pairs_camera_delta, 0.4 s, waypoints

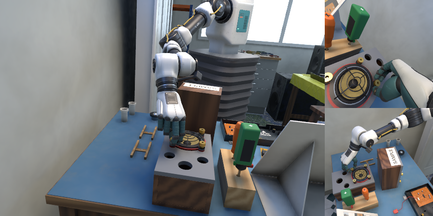R 33 90 655, -7 93 36, 22 37 -90, 18, tips 15 30 124, 24 64 126, 6 63 125, -9 40 66, -21 39 59. Base. Camera 456, 7 -93 -36

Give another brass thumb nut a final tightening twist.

position x=+0 y=+0 z=+1 rotation rx=-0.1 ry=+0.0 rz=+0.1 grip=-9 thumb thumb_x=+0 thumb_y=+4 thumb_z=+1 index index_x=+0 index_y=-6 index_z=+0 middle middle_x=+0 middle_y=-4 middle_z=+1 ring ring_x=+0 ring_y=+0 ring_z=+0 little little_x=+0 little_y=+0 little_z=+0
